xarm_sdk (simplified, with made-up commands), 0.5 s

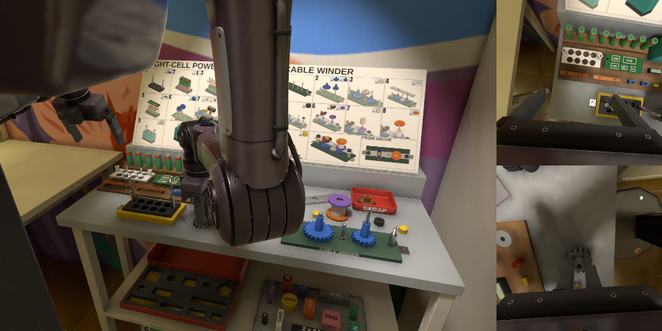R 349 -70 24, 0 0 -100, -100 5 0, 16. L 408 218 184, 34 0 -94, 0 -100 0, 110. Base. Camera -238 -291 457, 89 16 -43, 19 -98 1
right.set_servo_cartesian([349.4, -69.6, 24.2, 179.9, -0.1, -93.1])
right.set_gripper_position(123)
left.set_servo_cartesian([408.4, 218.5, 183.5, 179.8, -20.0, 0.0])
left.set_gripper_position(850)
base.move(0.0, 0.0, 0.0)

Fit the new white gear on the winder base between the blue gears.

right.set_servo_cartesian([349.4, -70.2, 41.4, 179.9, -0.1, -93.2])
right.set_gripper_position(0)
left.set_servo_cartesian([408.3, 218.5, 183.6, 179.9, -20.0, 0.0])
